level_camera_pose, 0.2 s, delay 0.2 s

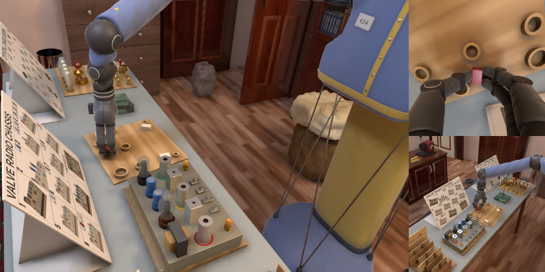R -264 620 846, 0 100 -1, 14 0 -99, 19, tips 0 -21 177, 15 21 179, -15 20 179. Base. Camera 651, 4 55 83, 100 -8 0
R434655461500600499514500401019t500500500i500500500m500500500 B500500500

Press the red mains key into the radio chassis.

R434654462500600499514500401000t500531483i500476489m500476489
